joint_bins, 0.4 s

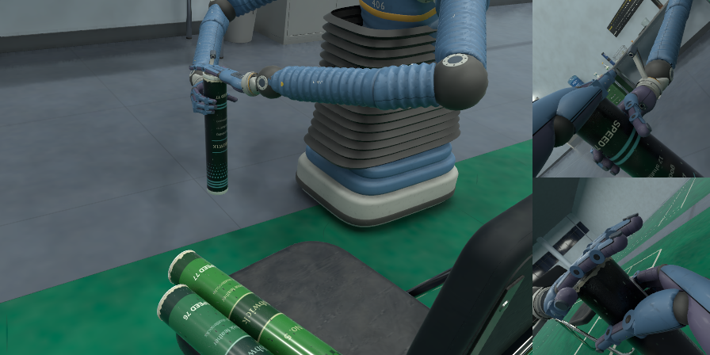R joints 71 50 -77 107 21 16 125, 684 -19 495, -24 97 2, 97 24 0, 60, tips 10 9 147, 21 85 142, 5 83 143, -11 87 137. L joints 98 46 -98 115 59 -7 9, 691 -30 480, 19 -51 -84, -25 80 -54, 32, tips 62 -120 83, 27 -161 111, 4 -173 117, -19 -165 108. Torso joints 52. Camera 1385 1251 1080, -49 -71 -50, -84 53 7

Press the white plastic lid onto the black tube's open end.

128 128 128 128 128 128 128 99 128 128 128 128 128 128 128 128 128 128 128 128 133 129 127 130 131 127 129 69 128 128 128 128 129 129 128 128 128 128 129 129 128
